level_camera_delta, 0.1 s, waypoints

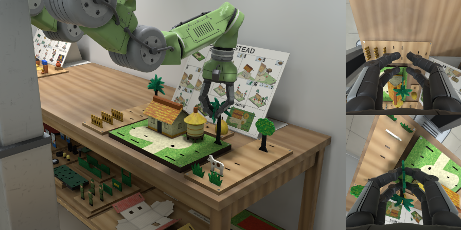R 119 396 1069, -8 100 -3, -97 -7 24, 0, tips 18 -7 146, 18 8 146, -18 7 146, -18 -7 146. L -164 349 1459, 0 100 0, 72 0 69, 12, tips 18 14 147, 18 -14 147, -18 -14 147, -18 14 147. Base. Camera 535, 0 35 93, 100 0 0

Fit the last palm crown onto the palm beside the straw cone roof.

R496480517501527498501t500525484i500466477m500466476r500534477 L500500500500500500499t500500500i500500500m500500500r500500500 B500500500
